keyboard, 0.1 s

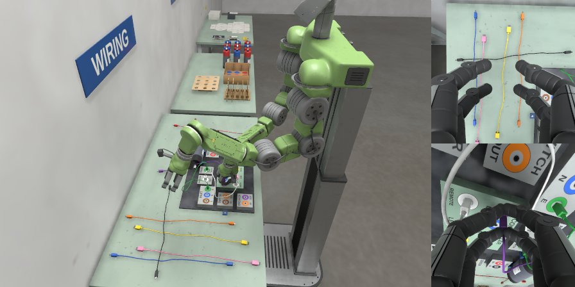R 50 1048 1120, -10 95 29, -95 0 -30, 0, tips 18 -3 145, 18 6 146, -18 8 146, -18 -8 146. L -173 803 844, -41 91 3, 8 0 100, 29, tips 18 23 147, 18 -23 147, -18 -23 147, -18 23 147. Base. Camera 1925, 0 59 81, 100 0 0

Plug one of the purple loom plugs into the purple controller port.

R> f3
